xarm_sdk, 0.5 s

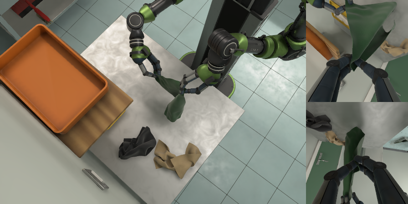R 382 -84 1040, 6 81 -58, -97 -9 -22, 0, tips 0 -6 145, 12 2 146, -12 5 147. L 405 76 1180, 68 -34 -65, -14 81 -57, 0, tips 0 3 145, 12 -4 146, -12 -4 147. Base. Camera 729 210 2141, -21 -19 -96, -66 75 0
right.set_servo_cartesian([381.8, -83.6, 1039.6, -158.9, 51.8, -68.0])
right.set_gripper_position(0)
right.move_thumb(0.0, -5.9, 145.3)
right.move_index(11.5, 2.2, 146.5)
right.move_middle(-11.5, 5.0, 146.8)
left.set_servo_cartesian([404.6, 75.9, 1180.1, -138.7, 30.1, -146.6])
left.set_gripper_position(0)
left.move_thumb(0.0, 2.6, 145.4)
left.move_index(11.5, -4.1, 146.5)
left.move_middle(-11.5, -4.1, 147.5)
base.move(0.0, 0.0, 0.0)

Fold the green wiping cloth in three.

right.set_servo_cartesian([381.6, -105.6, 1063.3, -158.2, 39.4, -66.1])
right.set_gripper_position(3)
right.move_thumb(0.0, 19.5, 129.7)
right.move_index(11.5, -18.0, 135.3)
right.move_middle(-11.5, -16.1, 135.4)
left.set_servo_cartesian([396.9, 82.2, 1166.1, -130.5, 21.0, -131.4])
left.set_gripper_position(1)
left.move_thumb(0.0, -23.2, 128.9)
left.move_index(11.5, 15.6, 135.4)
left.move_middle(-11.5, 17.8, 135.0)
base.move(0.1, 0.0, 0.0)
